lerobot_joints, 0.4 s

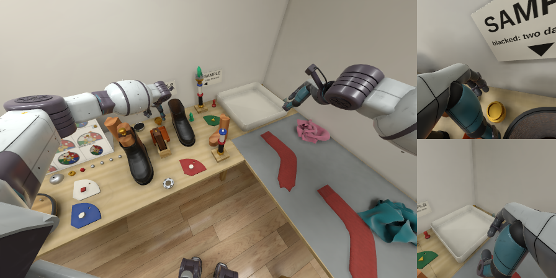R joints 86 63 -74 122 43 -66 101, 702 -210 1119, 25 43 -87, 89 -45 4, 18, tips 24 31 133, 25 85 135, 9 55 93. L joints 83 47 -88 72 44 -86 116, 785 499 842, 0 1 -100, -13 -99 -1, 87, tips 21 -2 154, 34 -109 154, 9 -110 154. Torso joints 531. Base. Camera 149 15 1501, 61 12 -78, 20 -98 0
{"right_j1.pos": 86.3, "right_j2.pos": 63.3, "right_j3.pos": -73.9, "right_j4.pos": 122.5, "right_j5.pos": 42.6, "right_j6.pos": -65.9, "right_j7.pos": 101.5, "right_grip.pos": 16, "right_thumb_x.pos": 24.0, "right_thumb_y.pos": 30.9, "right_thumb_z.pos": 133.0, "right_index_x.pos": 25.3, "right_index_y.pos": 85.0, "right_index_z.pos": 135.0, "right_middle_x.pos": 8.5, "right_middle_y.pos": 54.6, "right_middle_z.pos": 92.9, "left_j1.pos": 82.7, "left_j2.pos": 47.3, "left_j3.pos": -88.4, "left_j4.pos": 72.2, "left_j5.pos": 44.5, "left_j6.pos": -86.0, "left_j7.pos": 116.0, "left_grip.pos": 73, "left_thumb_x.pos": 21.1, "left_thumb_y.pos": -1.7, "left_thumb_z.pos": 153.9, "left_index_x.pos": 33.5, "left_index_y.pos": -108.7, "left_index_z.pos": 154.3, "left_middle_x.pos": 9.2, "left_middle_y.pos": -110.2, "left_middle_z.pos": 154.3, "t1.pos": 531.1, "forward.pos": 0.0, "left.pos": 0.0, "turn_left.pos": 0.0}

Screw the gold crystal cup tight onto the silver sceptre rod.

{"right_j1.pos": 86.2, "right_j2.pos": 63.3, "right_j3.pos": -73.9, "right_j4.pos": 122.5, "right_j5.pos": 42.6, "right_j6.pos": -65.8, "right_j7.pos": 101.5, "right_grip.pos": 16, "right_thumb_x.pos": 24.0, "right_thumb_y.pos": 31.0, "right_thumb_z.pos": 133.0, "right_index_x.pos": 25.1, "right_index_y.pos": 85.0, "right_index_z.pos": 134.9, "right_middle_x.pos": 8.5, "right_middle_y.pos": 54.4, "right_middle_z.pos": 92.2, "left_j1.pos": 81.7, "left_j2.pos": 45.4, "left_j3.pos": -89.8, "left_j4.pos": 68.8, "left_j5.pos": 44.3, "left_j6.pos": -83.4, "left_j7.pos": 116.6, "left_grip.pos": 59, "left_thumb_x.pos": 21.2, "left_thumb_y.pos": -10.7, "left_thumb_z.pos": 153.5, "left_index_x.pos": 33.5, "left_index_y.pos": -100.2, "left_index_z.pos": 154.2, "left_middle_x.pos": 9.2, "left_middle_y.pos": -101.9, "left_middle_z.pos": 154.3, "t1.pos": 531.3, "forward.pos": 0.1, "left.pos": 0.1, "turn_left.pos": 0.0}
